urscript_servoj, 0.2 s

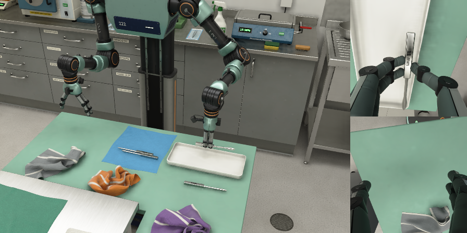R joints 0 -9 114 -10 -114 -94, 400 -203 958, 0 0 -100, 0 100 0, 126, tips 0 -75 146, 12 74 147, -12 74 147. L joints -11 45 102 44 -88 16, 374 438 915, 0 -1 -100, -99 -14 0, 7, tips 0 11 145, 12 -13 147, -12 -14 146. Torso joints 860. Base. Camera 1621 732 1884, -79 -28 -55, -35 94 1
servoj([-0.0054, -0.1546, 1.9958, -0.1691, -1.9850, -1.6403]) # right
rq_move(0) # right
set_thumb([0.000, -0.075, 0.146]) # right
set_index([0.012, 0.074, 0.147]) # right
set_middle([-0.012, 0.074, 0.147]) # right
servoj([-0.1839, 0.7866, 1.7829, 0.7763, -1.5361, 0.2877]) # left
rq_move(240) # left
set_thumb([0.000, 0.011, 0.145]) # left
set_index([0.012, -0.013, 0.147]) # left
set_middle([-0.012, -0.014, 0.146]) # left
set_torso([0.860])
set_base([0.000, 0.000, 0.0000])

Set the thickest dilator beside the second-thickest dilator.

servoj([-0.0069, -0.1546, 1.9971, -0.1690, -1.9851, -1.6404]) # right
servoj([-0.0047, 0.6703, 1.6443, 0.6734, -1.6199, 0.1832]) # left
rq_move(255) # left
set_thumb([0.000, -0.009, 0.135]) # left
set_index([0.012, 0.005, 0.139]) # left
set_middle([-0.012, 0.001, 0.140]) # left
set_base([0.000, 0.000, -0.0001])
